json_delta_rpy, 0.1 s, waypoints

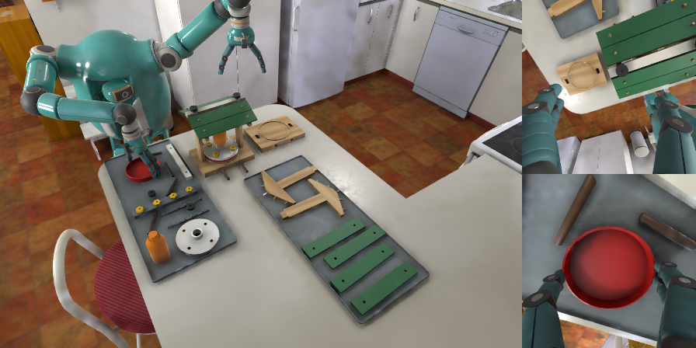R 440 116 28, 0 0 -100, 63 78 0, 120, tips 0 -69 146, 12 68 148, -12 68 147. L 336 519 340, 0 0 -100, 0 -100 0, 126, tips 0 75 145, 12 -74 147, -12 -74 147. Base. Camera 1425 423 874, -72 11 -69, 15 99 0

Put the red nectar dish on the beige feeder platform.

{"right": {"position": {"x": 3.0, "y": -11.0, "z": 34.2}, "rotation": {"roll": -0.1, "pitch": -0.5, "yaw": 0.0}, "grip": 0.83, "thumb": {"thumb_x": 0.0, "thumb_y": 17.3, "thumb_z": 3.4}, "index": {"index_x": 0.0, "index_y": -12.6, "index_z": 2.7}, "middle": {"middle_x": 0.0, "middle_y": -14.5, "middle_z": 3.0}}, "left": {"position": {"x": -0.4, "y": 0.3, "z": 0.6}, "rotation": {"roll": 0.0, "pitch": 0.2, "yaw": 0.0}}}
